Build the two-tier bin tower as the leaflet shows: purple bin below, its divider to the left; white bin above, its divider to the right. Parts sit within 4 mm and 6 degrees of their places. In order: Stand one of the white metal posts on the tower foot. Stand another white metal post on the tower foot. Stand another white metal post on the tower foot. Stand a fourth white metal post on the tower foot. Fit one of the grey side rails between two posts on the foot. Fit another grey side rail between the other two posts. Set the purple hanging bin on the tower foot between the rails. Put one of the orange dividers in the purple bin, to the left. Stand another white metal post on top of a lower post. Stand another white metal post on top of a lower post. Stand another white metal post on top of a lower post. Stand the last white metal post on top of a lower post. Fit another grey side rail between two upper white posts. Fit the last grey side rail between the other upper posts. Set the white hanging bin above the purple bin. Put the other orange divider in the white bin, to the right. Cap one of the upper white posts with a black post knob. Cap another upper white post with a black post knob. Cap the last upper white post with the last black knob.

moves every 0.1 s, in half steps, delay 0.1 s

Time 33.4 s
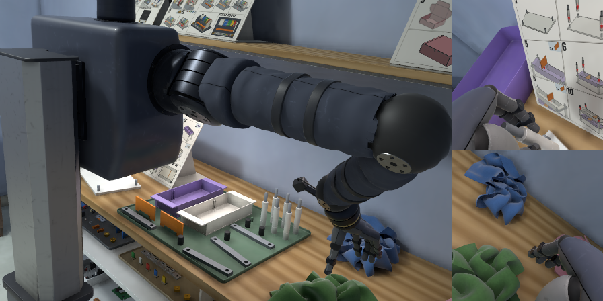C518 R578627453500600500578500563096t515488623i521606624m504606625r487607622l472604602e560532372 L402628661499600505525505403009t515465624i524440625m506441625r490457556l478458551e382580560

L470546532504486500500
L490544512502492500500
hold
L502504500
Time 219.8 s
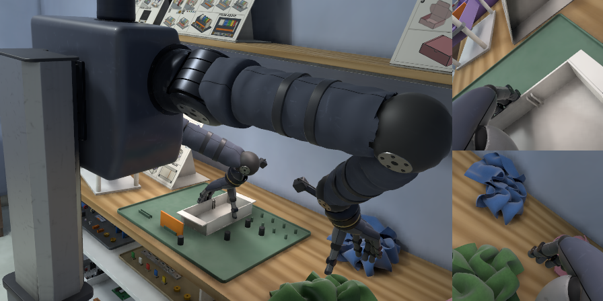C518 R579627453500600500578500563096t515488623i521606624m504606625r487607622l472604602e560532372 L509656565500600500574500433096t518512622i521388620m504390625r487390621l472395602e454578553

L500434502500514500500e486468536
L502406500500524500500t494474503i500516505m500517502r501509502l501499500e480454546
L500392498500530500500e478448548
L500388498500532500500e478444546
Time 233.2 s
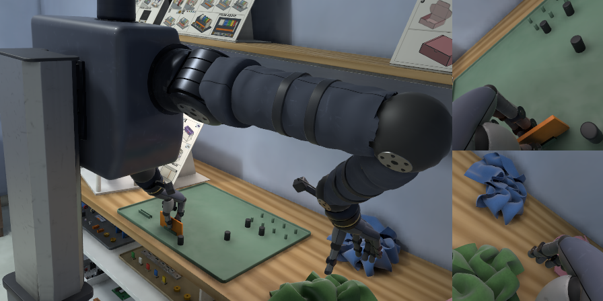C518 R579627453500600500578500563096t515488623i521606624m504606625r487607622l472604602e560531372 L474656536500600500430500429002t515464626i524447627m506447626r490459566l478461560e406573570

Lt501485494i498508496m500506496
Lr500500497l501500497
Lt501485495i498509497r500500497l501500497
hold
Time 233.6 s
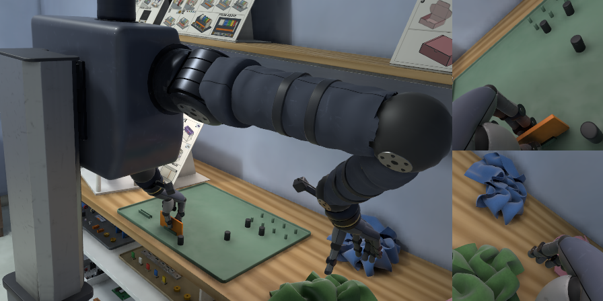C518 R579627453500600500578500563096t515488623i521606624m504606625r487607622l472604602e560531372 L474656536500600500430500428000t515462624i524447626m507447625r490459563l479461557e406573570

Lr500500497l500500498
Lm499507497r500500497l500500498
hold
Lt502486495r500499497l500499498
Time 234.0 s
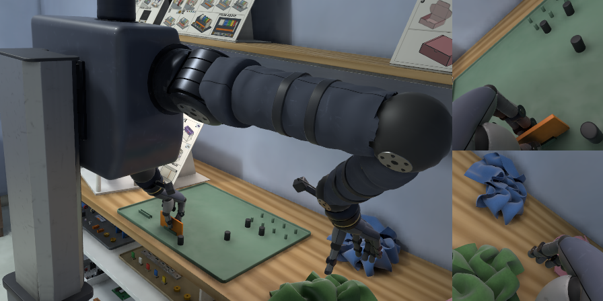C518 R579627453500600500578500563096t515488623i521606624m504606625r487607622l472604602e560531372 L474656536500600500430500428000t515462624i524447626m507447625r490460559l479461554e406573570

L500492500
L500468500500496500500
L498440504500492500500r500499498l500499499e494476514
L494416512500484500500e490466518
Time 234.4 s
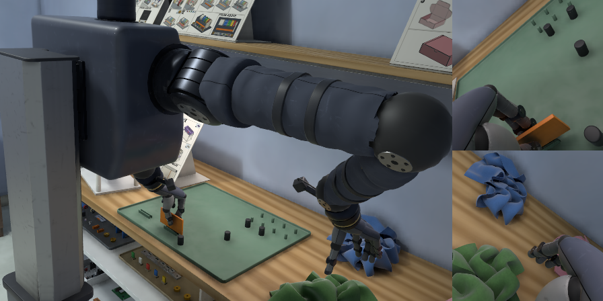C518 R578627453500600500578500563096t515488623i521606624m504606625r487607622l472604602e560532372 L474650536500600500432500426000t515462624i524447626m507447625r490459557l478460552e405571572

L488408526500476500500e482462516
L480412544500472500500r499499499l500499499e468454516
L473424562500472502500e454448514
L467438576500472502500e442446509
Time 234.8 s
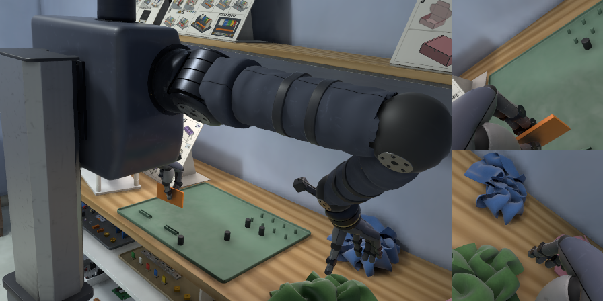C518 R579627453500600500578500563096t515488623i521606624m504606625r487607622l472604602e560532372 L470631545500600500448500415000t515462624i524448626m507447625r490458556l478458551e398561575

L465450584500472500500e436446503
L463458588500472500500e434450497
L461460588500472500500e436450493
L459460588500470500500
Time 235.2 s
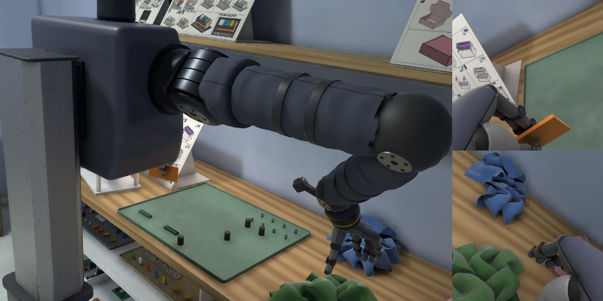C518 R578627453500600500578500563096t515488623i521606624m504606625r487607622l472604602e560532372 L462621564500600500467500406000t515462624i524448626m507447625r490457556l478458551e384550575

L457460588500470500500
L453460584500472500500
L447460583502472500500
L443458581502472500500
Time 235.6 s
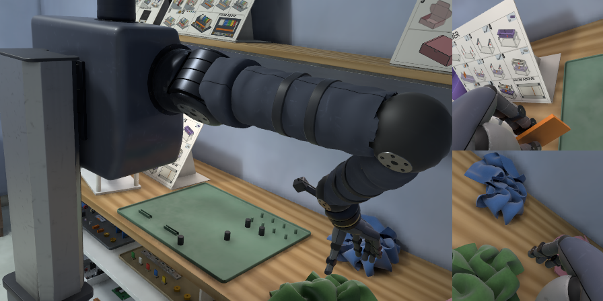C518 R579627453500600500578500563096t515488623i521606624m504606625r487607622l472604602e560532372 L451612583500600500488500401000t515462624i524448626m507447625r490457556l478458551e371542570

L439458577500472502500
L437458573500472502500
L435460571500472500500
L429460567500472500500
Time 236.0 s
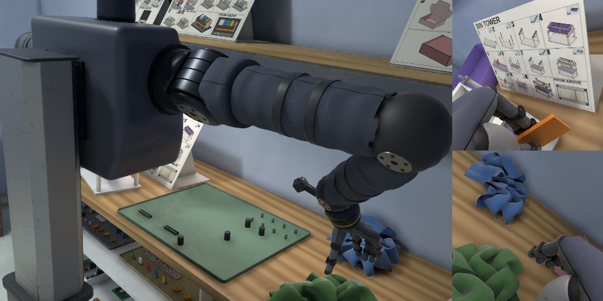C518 R579627453500600500578500563096t515488623i521606624m504606625r487607622l472604602e560532372 L438603599500600500510500400000t515462624i524448626m507447625r490457556l478458551e361537564

L425460563502472500500
L425460561502472500500
L423460559500472502500
L423462559500472502500
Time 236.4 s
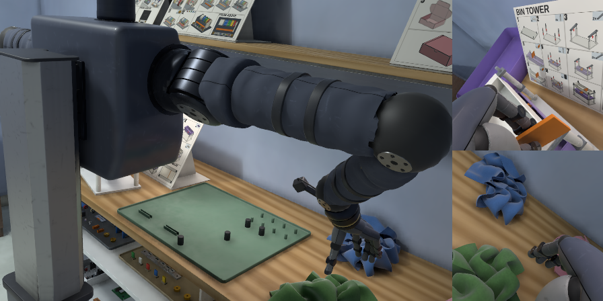C518 R578627453500600500578500563096t515488623i521606624m504606625r487607622l472604602e560532372 L421595612500600500530500405000t515462624i524448626m507447625r490457556l478458551e354534558

L425474559500472500500
L431506555500472500500
L440536545502474500500
L466552526502480500500
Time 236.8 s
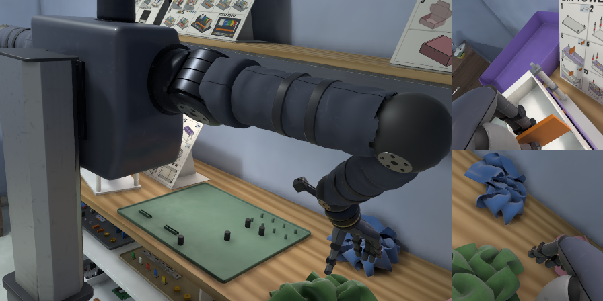C518 R578627453500600500578500563096t515488623i521606624m504606625r487607622l472604602e560532372 L406595624500600500549500413000t515462624i524448626m507447625r490457556l478458551e352533556

L488548510500488502500
L500528500500494502500
L502508498
hold
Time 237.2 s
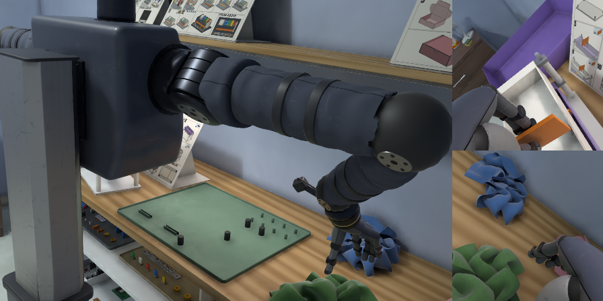C518 R579627453500600500578500563096t515488623i521606624m504606625r487607622l472604602e560532372 L405602625500600500554500416000t515462624i524448626m507447625r490457556l478458551e354534558

hold
L498500500498500498500
L496504504486500494500
L494504508476498492500
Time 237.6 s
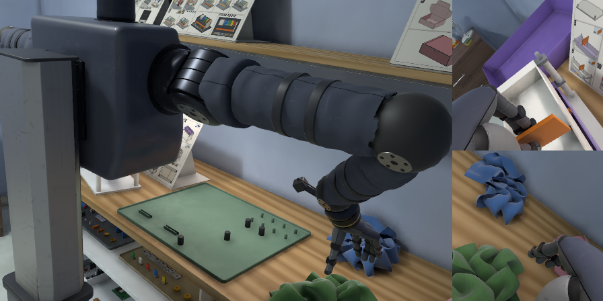C518 R578627453500600500578500563096t515488623i521606624m504606625r487607622l472604602e560532372 L404602625501600496554496416000t515462624i524448626m507447625r490457556l478458551e354534558

L494504508474498492500
L494506506478498492500
L498508502486498494500
L500508500496500498500
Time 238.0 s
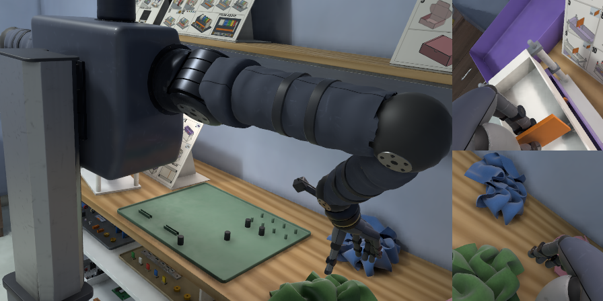C518 R578627453500600500578500563096t515488623i521606624m504606625r487607622l472604602e560532372 L403603626507598480555479419000t515462624i524448626m507447625r490457556l478458551e356535560

L504506502
L506504502
L504504500504498496500
L498506498506498492500
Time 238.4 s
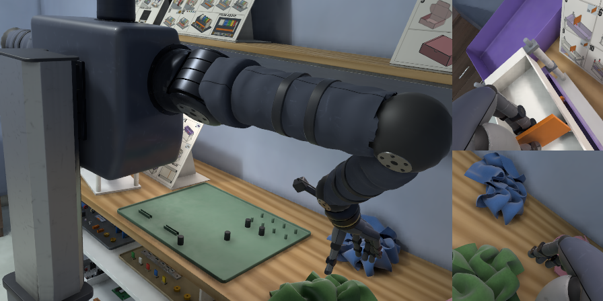C518 R579627453500600500578500563096t515488623i521606624m504606625r487607622l472604602e560532372 L404605626508598481555480419000t515462624i524448626m507447625r490457556l478458551e356535560

L494508498504498494500
L496508498
hold
L498504500
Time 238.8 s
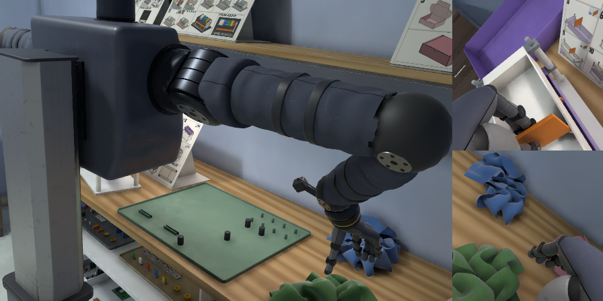C518 R578627453500600500578500563096t515488623i521606624m504606625r487607622l472604602e560532372 L404606626511598483555480419000t516462624i524448626m507447625r490457556l478458551e355535559

L496504504
L496504504
L500504500510500506500
L504504494520500514500
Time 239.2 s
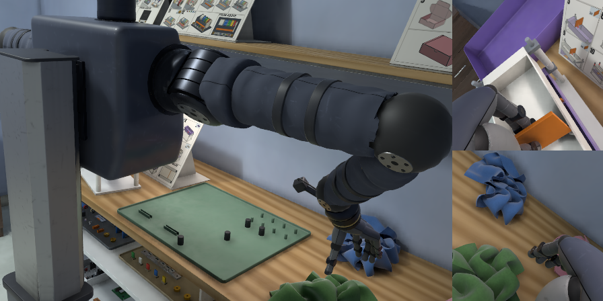C518 R578627453500600500578500563096t515488623i521606624m504606625r487607622l472604602e560532372 L403606627509599486556483419000t516462624i524447626m507447625r490457556l478458551e355535559

L506504488524500516500
L506504488524500516500
L504502494516500510500
hold
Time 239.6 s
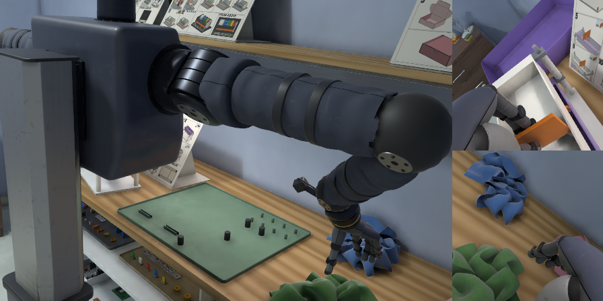C518 R579627453500600500578500563096t515488623i521606624m504606625r487607622l472604602e560532372 L404607625499600502556502417000t516462624i524447626m507447625r490457556l478458551e355535559

hold
hold
L502502498502500502500
L502506496506500506500
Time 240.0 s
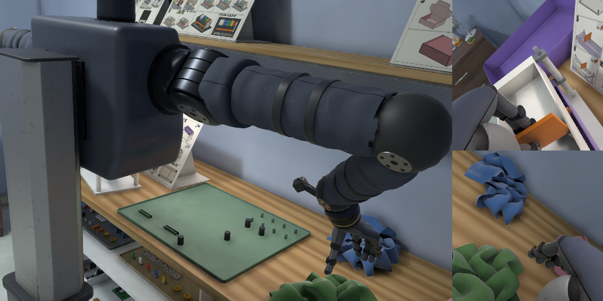C518 R578627453500600500578500563096t515488623i521606624m504606625r487607622l472604602e560532372 L404607625498600502556503417000t516462624i524447626m507447625r490457556l478458551e355536559

L502510496508500508500t503486495m499507496
L502512498506500504500
L502512500
L500510502
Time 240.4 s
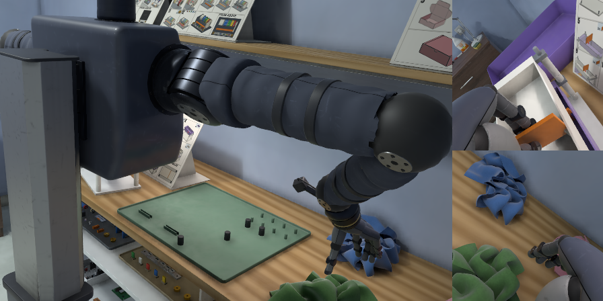C518 R578627453500600500578500563096t515488623i521606624m504606625r487607622l472604602e560532372 L404609625495600507556508418000t516462624i524447626m506447625r490457556l478458551e356536560

L500510502
L500512502500502500500
L500512500
L500512500
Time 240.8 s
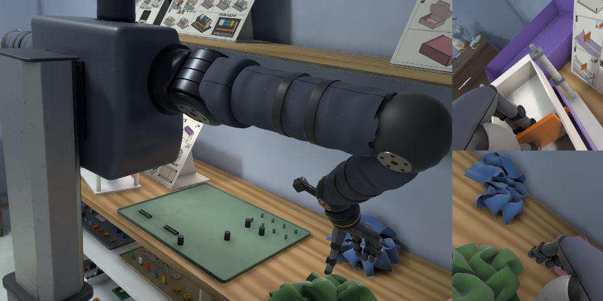C518 R578627453500600500578500563096t515488623i521606624m504606625r487607622l472604602e560532372 L404612625495600507555508417000t516462624i524448626m506447625r490457556l478458551e356537560

L500510500
L500510500
L500510500
hold
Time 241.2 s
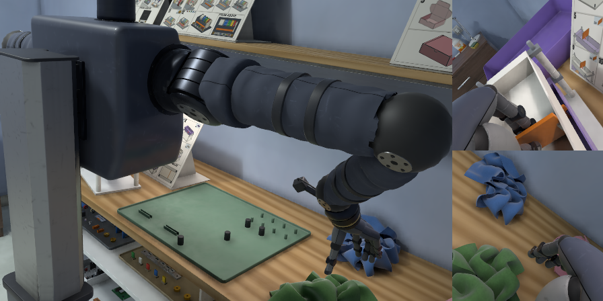C518 R578627453500600500578500563096t515488623i521606624m504606625r487607622l472604602e560532372 L404614625495600507555508417000t516462624i524448626m506447625r490457556l478458551e357538561

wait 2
Lt502491497i499506498m499504498
Lt500498500i500501500m500501500
Lt500501500i500499500m500499500
Lt500502500i500497500m500498500
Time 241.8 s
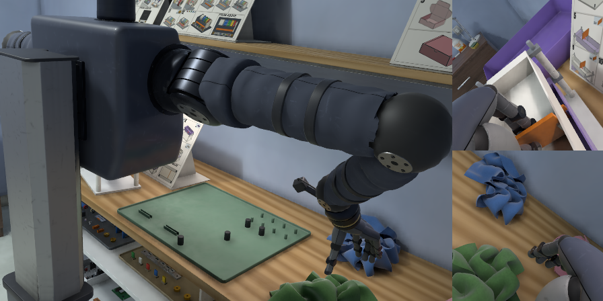C518 R578627453500600500578500563096t515488623i521606624m504606625r487607622l472604602e560532372 L404614625495600507555508417002t516464625i524447626m506446625r490457556l478458551e357538561

Lt500503500i500496500m500496500
Lt500505500i500493500m500494500r500500501l500500501
Lt500508500i499490500m500491500r500500503l501502503
Lt500504500i499492499r501503505l501503504
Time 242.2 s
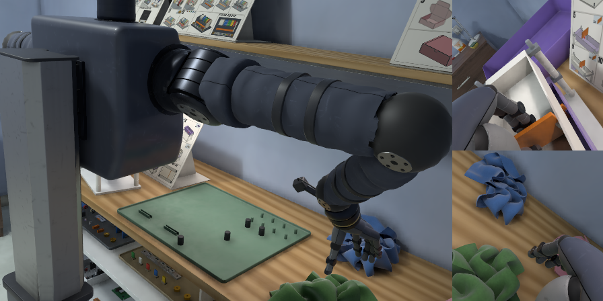C518 R578627453500600500578500563096t515488623i521606624m504606625r487607622l472604602e560532372 L404615625495600507555508417014t515469625i524440626m506440625r490458557l478459552e357538561

Li500496499r500502506l501501503
Lr500501503l500500502
Lr500500502l500500502
L500498500r500500502
L500490500l500500502
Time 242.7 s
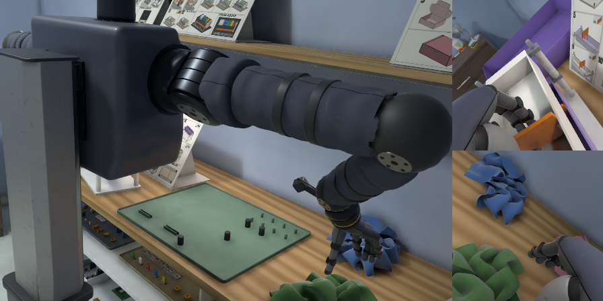C518 R578627453500600500578500563096t515488623i521606624m504606625r487607622l472604602e560532372 L404614625495600507555508417020t516471625i524436625m506436625r490460562l478460556e357538561

L500464500r500500502
L502436498500502500500r500500502l501500502
L506414494500512500500r500500502
L518410484498524500500
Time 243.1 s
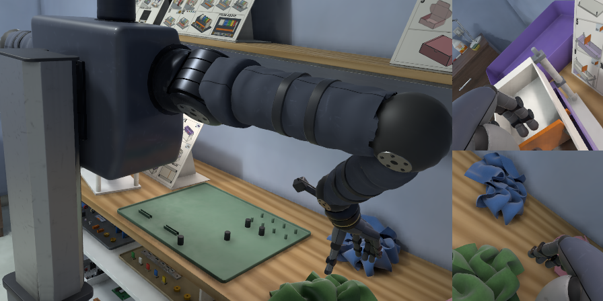C518 R579627453500600500578500563096t515488623i521606624m504606625r487607622l472604602e560532372 L405605625496600507554508416020t516471625i524436625m506436625r490460565l478460558e354535558

L542432464498530500500r500500501l500500501
L563466445498532500500
L573502437498532500500
L577526437498532500500
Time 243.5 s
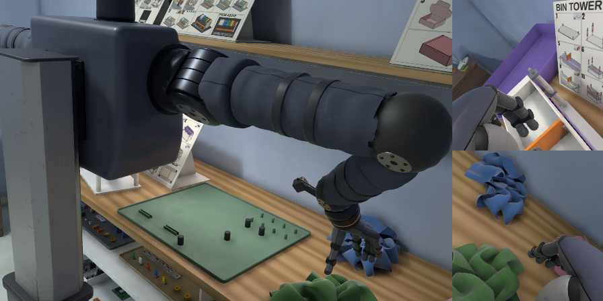C518 R578627453500600500578500563096t515488623i521606624m504606625r487607622l472604602e560532372 L415593616497600507534507406020t516471625i524436625m506436625r490460566l478461559e352534556

L575538437498532498500
L573540435498532498500
L573538435498532498500
L575538435498532500500
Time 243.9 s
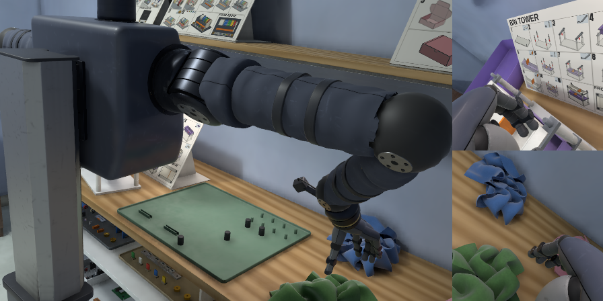C518 R578627453500600500578500563096t515488623i521606624m504606625r487607622l472604602e560532372 L431601602499600506510506401020t516471625i524436625m506436625r490460566l478461559e357537561

L575538435498532500500e542522532
L575538437498532500500e548520534
L575536437498530500500
L575538435498530500500
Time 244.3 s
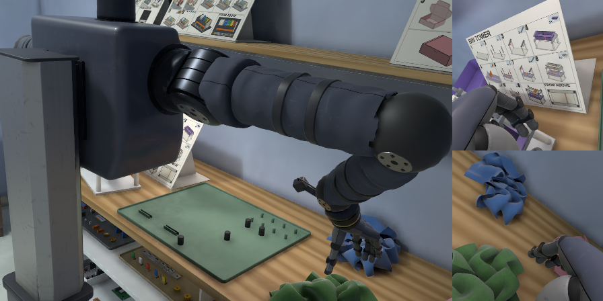C518 R579627453500600500578500563096t515488623i521606624m504606625r487607622l472604602e560532372 L448609588500600505486505401020t516471625i524436625m506436625r490460566l478461559e367542568

L575538435498532500500
L573538437498532500500
L573538437498532498500
L575538435498532500500e570536519
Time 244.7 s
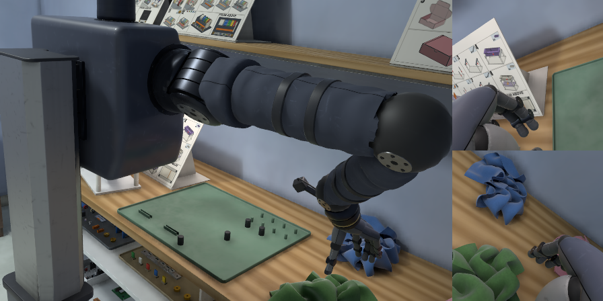C518 R578627453500600500578500563096t515488623i521606624m504606625r487607622l472604602e560532372 L464617574501600504464504407020t516471625i524436625m506436625r490460566l478461559e381551573

L575536435498532500500e576532517
L575536437498532500500
L573538437498532500500
L573538435498532500500
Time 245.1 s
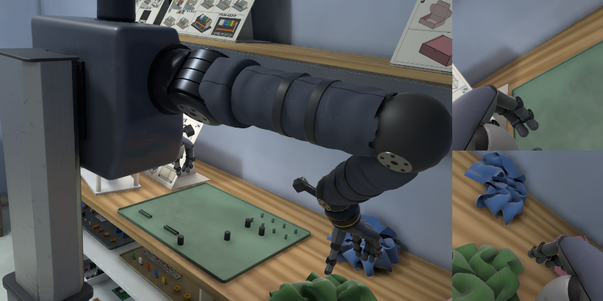C518 R579627453500600500578500563096t515488623i521606624m504606625r487607622l472604602e560532372 L481625560501600502442502419020t516471625i524436625m506436625r490460566l478461559e398560576

L575536435498532500500e578532497
L575536435498532500500e580528493
L575536437500532500500e578528489
L573538435500532500500e578528483
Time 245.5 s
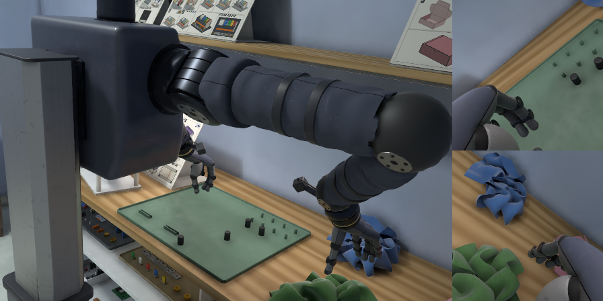C518 R578627453500600500578500563096t515488623i521606624m504606625r487607622l472604602e560532372 L497634546501600501424501435020t516471625i524436625m506436625r490460566l478461559e415566574

L573536435498530500500e578524479
L569538441498530500500
L554544455500524500500
L534540472500516500500
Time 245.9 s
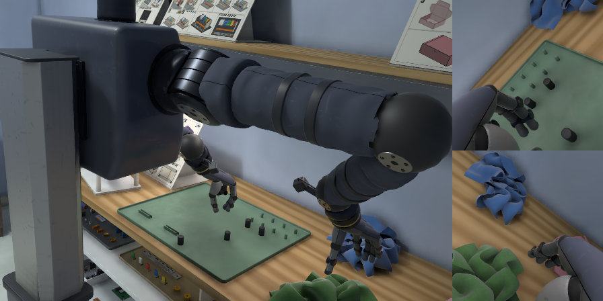C518 R579627453500600500578500563096t515488623i521606624m504606625r487607622l472604602e560532372 L513642533500600500411500454020t516471625i524436625m506436625r490460566l478461559e430572569

L514524488498508500500
hold
hold
L498498500
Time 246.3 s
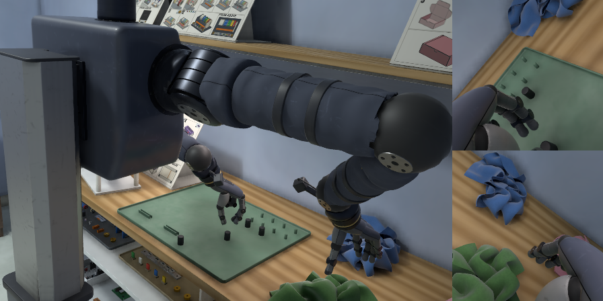C518 R578627453500600500578500563096t515488623i521606624m504606625r487607622l472604602e560532372 L516647530500600500409500459020t516471625i524436625m506436625r490460566l478461559e432573568

hold
L500500500t499501500i500499500m500499500
L498520500t499505500i500495500m500495500
L496544500e500518488
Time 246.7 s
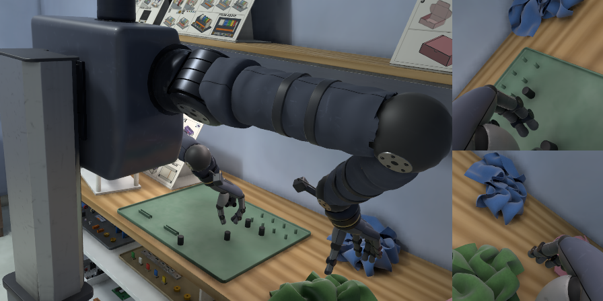C518 R579627453500600500578500563096t515488623i521606624m504606625r487607622l472604602e560532372 L516647530500600500409500458021t515471625i524435625m506435625r490460566l478461559e432574567

L496552500e502522486
L498546500e502520486
L500530500
hold
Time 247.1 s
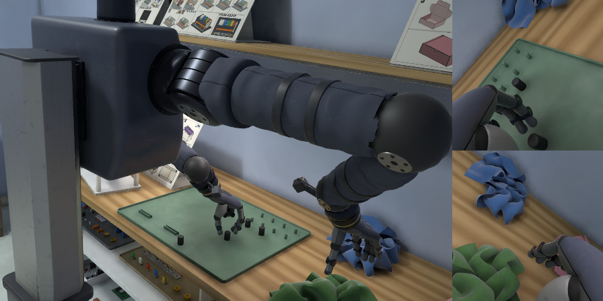C518 R579627453500600500578500563096t515488623i521606624m504606625r487607622l472604602e560531372 L515657530500600500409499458030t514475625i524431625m506431625r490460566l478461559e432578565

hold
hold
hold
Lt501492500i500505500m500506500
Li500511500m500512500
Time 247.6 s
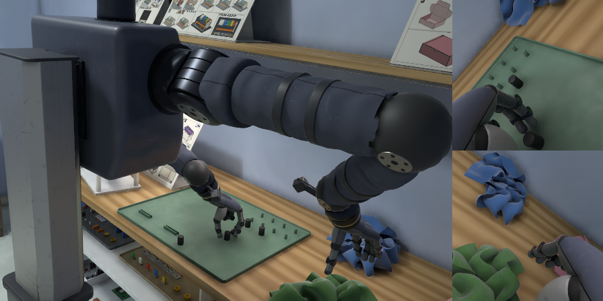C518 R579627453500600500578500563096t515488623i521606624m504606625r487607622l472604602e560532372 L515658530500600500409500458028t515474625i524432625m506432625r490460566l478461559e432578565

Lt500493500i500511500
Lt500494500i499505500m500506500
Lt500496499m500501499
Lt501489496i499503498m500504497r500500498l501500499
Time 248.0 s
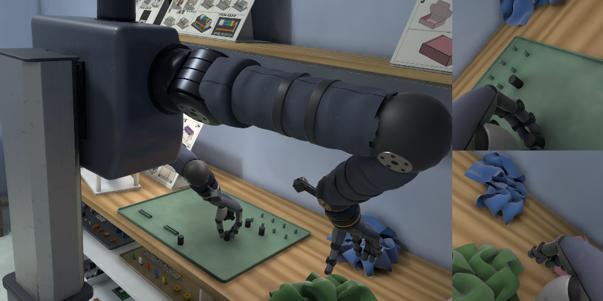C518 R578627453500600500578500563096t515488623i521606624m504606625r487607622l472604602e560531372 L515658530500600500409500458013t515468625i524440626m506441626r490460566l478461559e432578565

Lt502484494i499507497m500507496r500500497l501500497
Lt501485495
Lt501484494i498508497m499508496r500500497l501500497
Lt501482493i498509497m499509496r500500497
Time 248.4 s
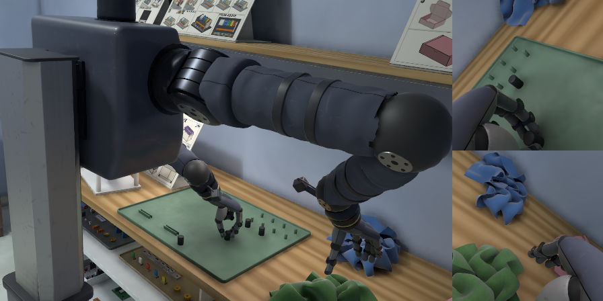C518 R579627453500600500578500563096t515488623i521606624m504606625r487607622l472604602e560531372 L515658530500600500409500458010t516465624i524441625m507441625r490460563l479460556e432578565

L500492500l500500498
L500466500500494500500t501481493i498510497m500510496r500500497l500500498
L498438502502486498500l500500498
L490414506502478498500t501482494r500499497l500499498e496474518
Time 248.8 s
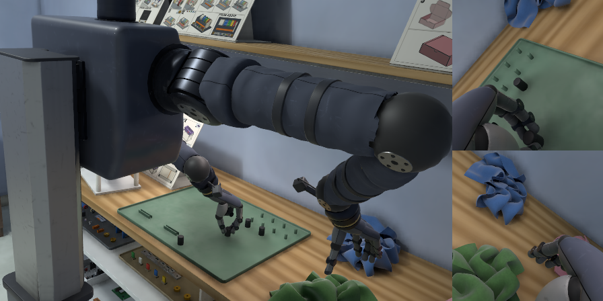C518 R579627453500600500578500563096t515488623i521606624m504606625r487607622l472604602e560531372 L515651531501600500411501454009t515465624i523440625m506441625r490460560l479460554e431576566

L480404514500474500500t501483494l500499498e492468522
L466408528500472500500t501484494i499509497m499509496r500499498e478466526
L448422541500470500500i499508497m499508496r500499498l500499499e460468526
L433438553500470500500t501485494l500499499e442470525
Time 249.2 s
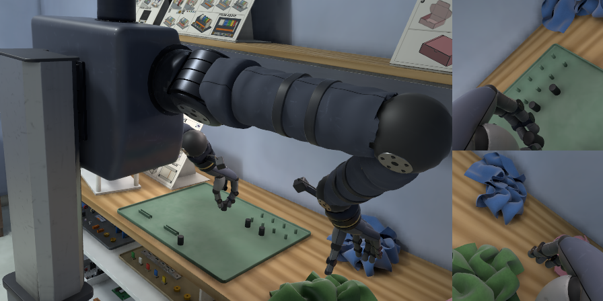C518 R579627453500600500578500563096t515488623i521606624m504606625r487607622l472604602e560532372 L508631536501600501423501437009t515465624i524441625m506441625r490459557l478459552e426569571

L425454561502472500500t501486495i498507497r499499499e428470523
L419468563502472500500t501485495r499498499e420472519
L419472565500470500500t501483494i499508497e416472513
L419474565500470502500t501482494i499509497m500509496e412472509
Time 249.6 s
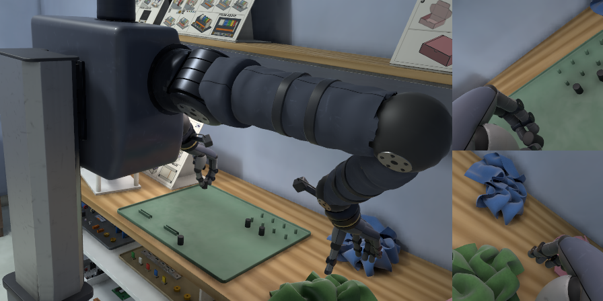C518 R578627453500600500578500563096t515488623i521606624m504606625r487607622l472604602e560532372 L491623550502600502438502421009t515465624i523441625m506441625r490457556l478458551e409563576

L419474565500472500500e412466503
L417476565502472500500e412462499
L417474565502472500500i498508497
L419474565502472500500
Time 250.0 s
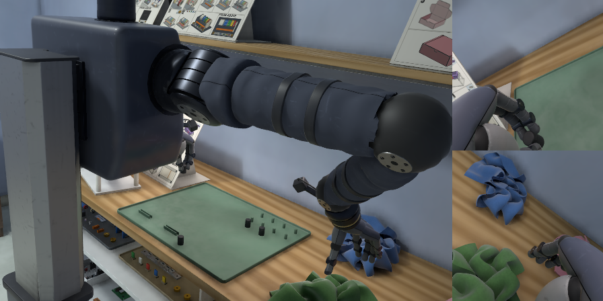C518 R578627453500600500578500563096t515488623i521606624m504606625r487607622l472604602e560532372 L473617564502600503456503410009t515465624i524441625m506441625r490457556l478458551e389555575

L419474565500472500500t501484494i498507497m499508496
L419474565500470502500
L419474565502470502500
L421474565502472500500
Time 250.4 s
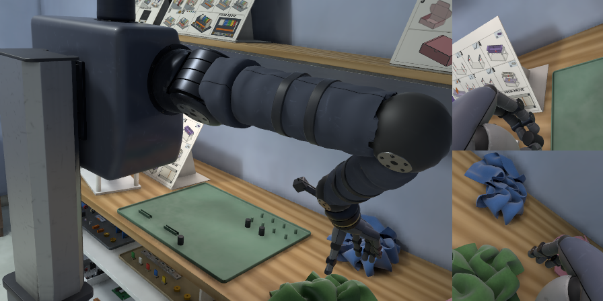C518 R578627453500600500578500563096t515488623i521606624m504606625r487607622l472604602e560532372 L455612578501600504477504403009t515465624i524441624m505441625r490457556l478458551e372547570

L419474565502472500500t501482494i498509497m500509496
L419474565502472500500
L419474565502472500500
L419474565502472500500
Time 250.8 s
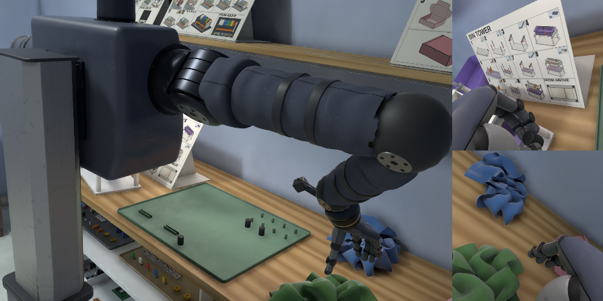C518 R578627453500600500578500563096t515488623i521606624m504606625r487607622l472604602e560532372 L437606592501600505498505400009t515465624i524441625m505441625r490457556l478458551e358539561

L419472565502470502500t500483494
L419474563502470502500
L419474565502472500500t500485494i499508497
L419474565500476500500m500508496
